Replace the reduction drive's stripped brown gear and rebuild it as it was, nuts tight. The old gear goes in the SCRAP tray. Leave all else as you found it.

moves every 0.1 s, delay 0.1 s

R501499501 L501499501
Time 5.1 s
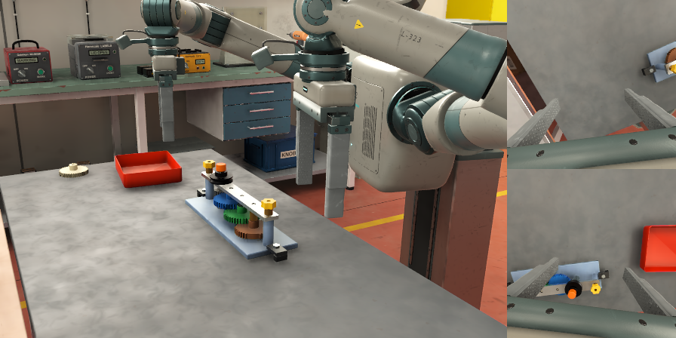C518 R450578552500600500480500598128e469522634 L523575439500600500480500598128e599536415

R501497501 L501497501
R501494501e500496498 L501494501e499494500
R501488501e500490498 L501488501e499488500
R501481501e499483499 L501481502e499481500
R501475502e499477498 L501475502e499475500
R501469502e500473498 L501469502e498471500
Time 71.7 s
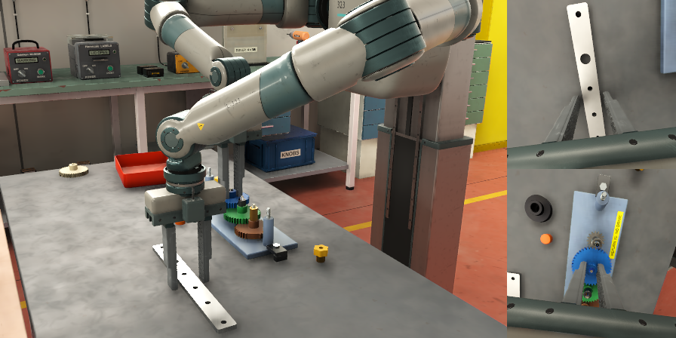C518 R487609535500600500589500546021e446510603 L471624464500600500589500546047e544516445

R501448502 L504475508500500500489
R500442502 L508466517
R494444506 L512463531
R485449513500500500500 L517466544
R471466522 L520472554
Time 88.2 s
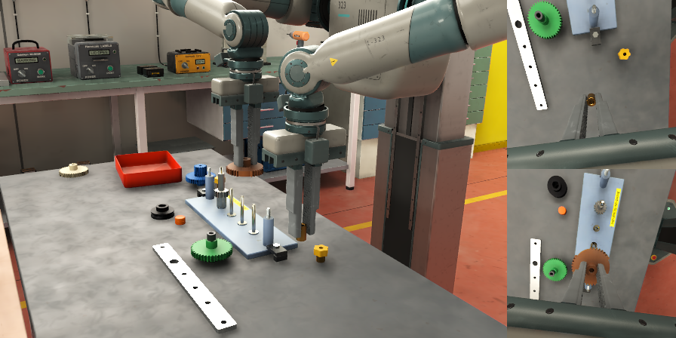C518 R494585520500600499589501546021e453498590 L519597458500600500589500546016e593499430

R461504558e476498559
R461507558e478500562
R461508558
R461508558
R461508558
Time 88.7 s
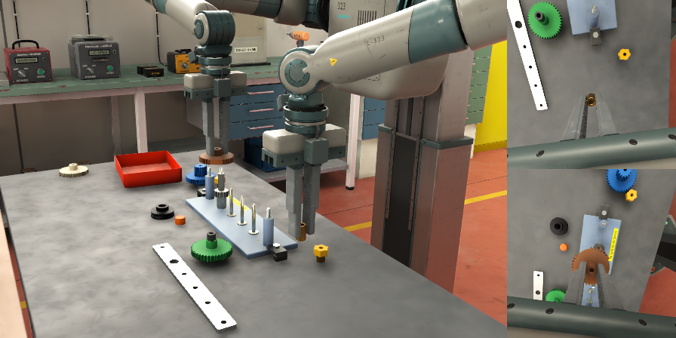C518 R477587543500600499589500546021e443496615 L519597459500600500589500546016e594500430

R461509559
R462509559e494505566
R461509558e498503564
R461508558
R461508558
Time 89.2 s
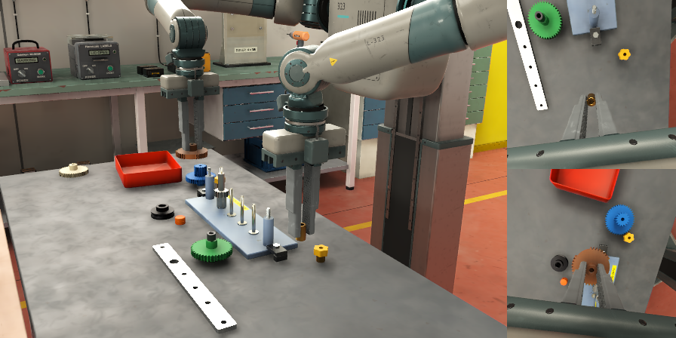C518 R461591567500600500589500546021e439498643 L519598459500600500589500546016e594500430

R462508558
R462508558
R461509558e512506557
R461509559e515504556
R461509558
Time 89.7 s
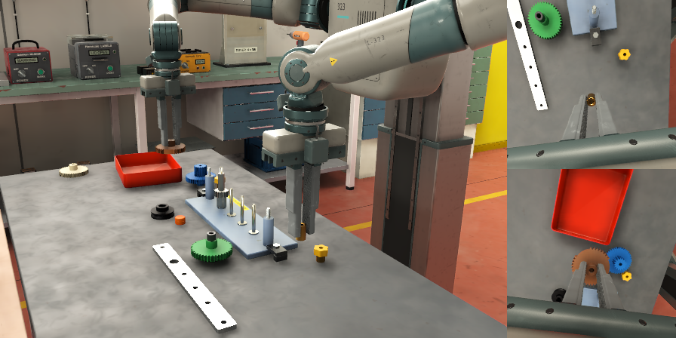C518 R445595590500600500589500546021e442501669 L519597459500600500589500546016e594500430

R461510558
R464513554
R469518547
R477523536
R485524523e504511509
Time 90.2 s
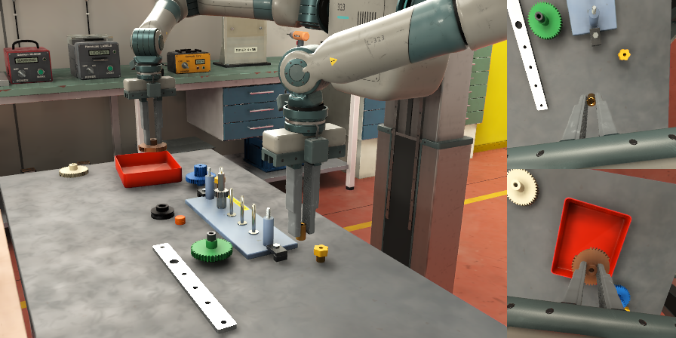C518 R430601612501600500589500546021e449505689 L519597459500600500589500546016e594500430

R492520512e500507501
hold
hold
hold
hold
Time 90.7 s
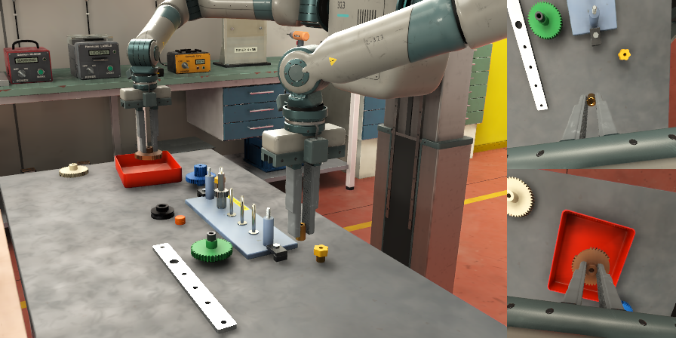C518 R427607616500600500589500546021e450507692 L519597459500600500589500546016e594499430

hold
hold
R501499500
R502499499
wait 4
R501508500
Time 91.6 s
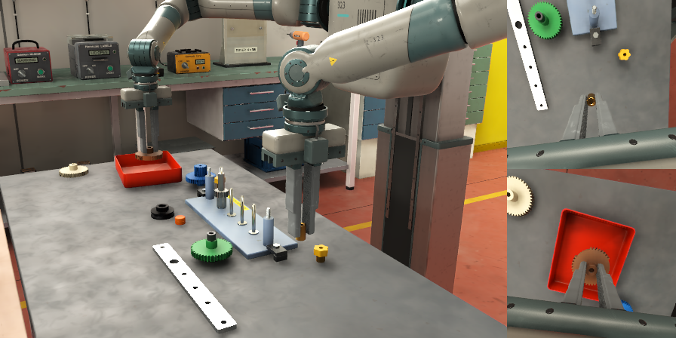C518 R427607616500600500589500546021e450508691 L519597459500600500589500546016e594499430

R501518500
R501528501
R500531501
R500527501
R501520500
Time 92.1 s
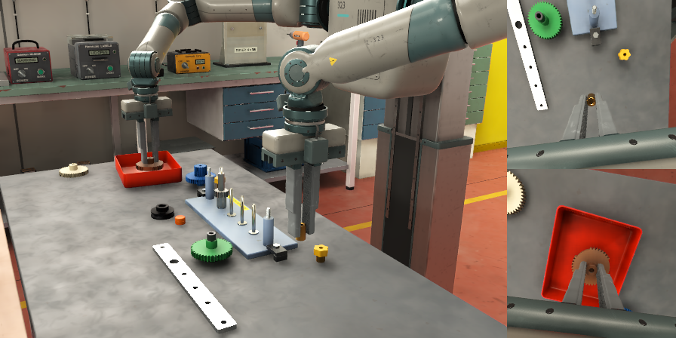C518 R427616616500600500589500546021e449511690 L519597459500600500589500546016e594499430

R501511500
hold
hold
hold
R501500501500500500515
hold
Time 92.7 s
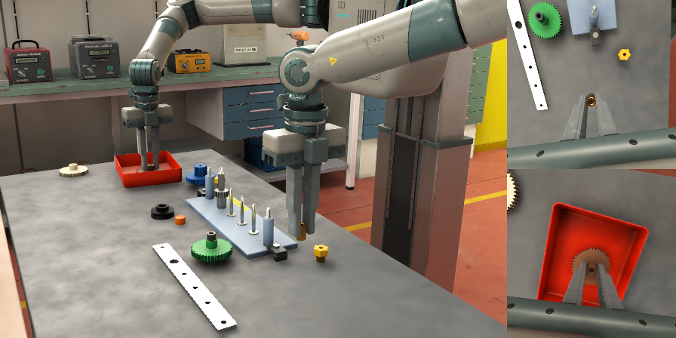C518 R427620615500600500589500546021e448514689 L519597459500600500589500546016e594499430

hold
hold
R500494500
R499485500
R493474501e500487502
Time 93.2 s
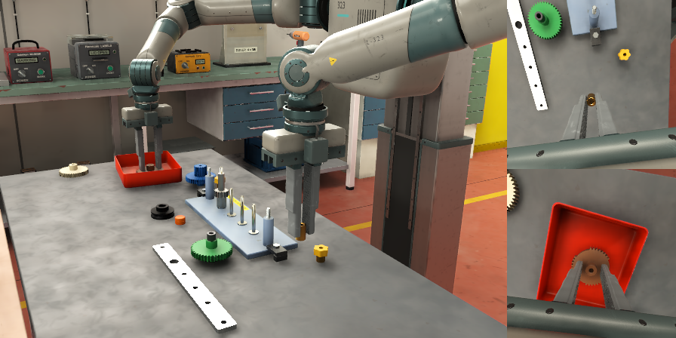C518 R427619616500600500589500546036e448514689 L519597459500600500589500546016e594499430

R482465502e500483500
R466465503e499483498
R450473504e495489489
R439484504e491495480
R432493504
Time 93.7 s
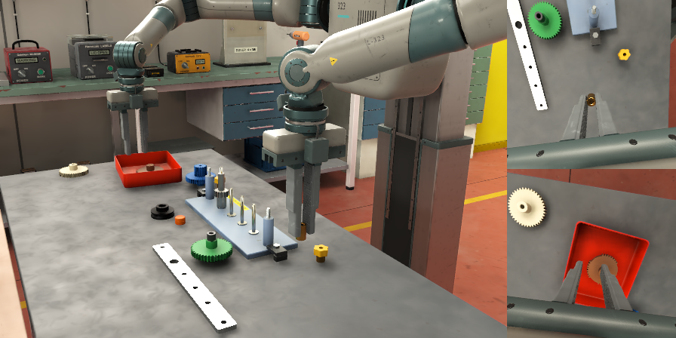C518 R415608616500600500589500546036e449508689 L519597459500600500589500546016e594500430

R430497505
R429500506500500501500
R431501505
R434503505
R443505504
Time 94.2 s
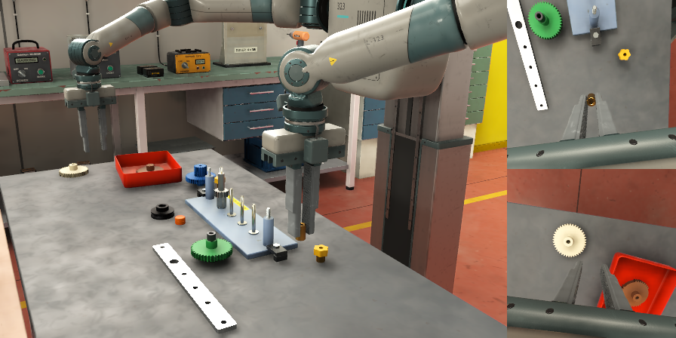C518 R386607618501600500589499546036e444510677 L519597459500600500589500546016e594500430

R458509503
R474509502
R487506502
hold
hold
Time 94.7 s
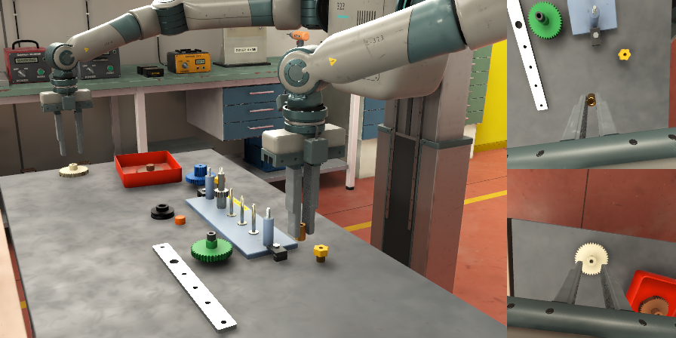C518 R372610619501600500589500546036e440516664 L519597459500600500589500546016e594500430

hold
hold
R501507501
R501514501
R501522502
R501525502
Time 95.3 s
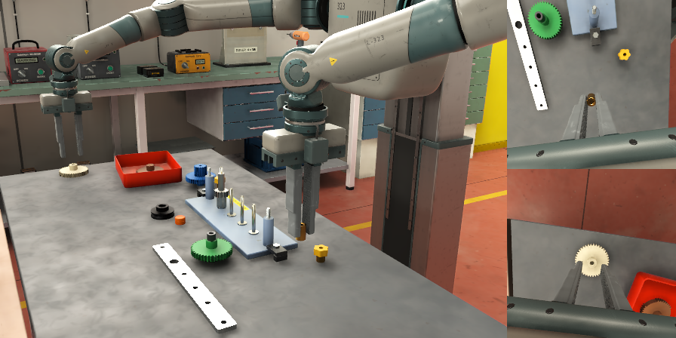C518 R371612619500600500589500546036e440518663 L519597459500600500589500546016e594500430

R501523502
R501517501
R501510500
hold
hold
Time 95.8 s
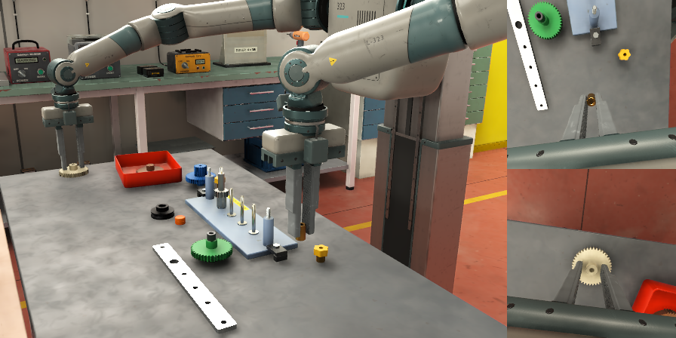C518 R371621620500600500589500546036e440523661 L519597459500600500589500546016e594500430

hold
R501499501500500500464
hold
hold
hold
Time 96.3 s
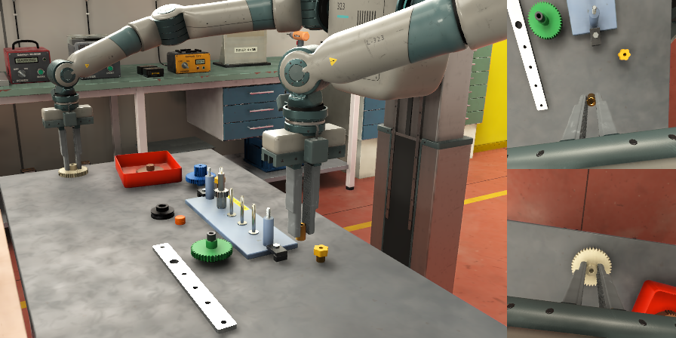C518 R371621620500600500589500546021e440523660 L519597459500600500589500546016e594500430

R502497500
R502490500
R503480499
R509467494
R517459487e500470510
R530461476e501469511
